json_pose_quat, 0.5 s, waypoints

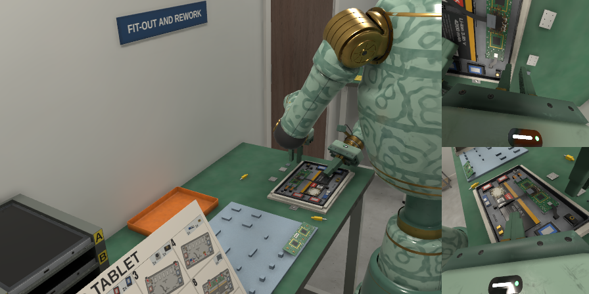R 330 104 33, -27 83 -49, 95 31 0, 0. L 436 174 51, 2 1 -100, 76 65 2, 18. Base. Camera -778 769 717, 88 -23 -41, -28 -96 -5
{"right": {"position": [0.330, 0.104, 0.033], "rotation": [0.408, -0.506, -0.700, -0.298], "gripper": 0.000}, "left": {"position": [0.436, 0.174, 0.051], "rotation": [0.008, 0.421, 0.907, 0.007], "gripper": 0.018}, "base": [0.000, 0.000, 0.000]}

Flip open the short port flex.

{"right": {"position": [0.329, 0.103, 0.028], "rotation": [0.403, -0.509, -0.702, -0.294]}, "left": {"position": [0.390, 0.162, 0.045], "rotation": [0.002, 0.421, 0.907, 0.005], "gripper": 0.015}}
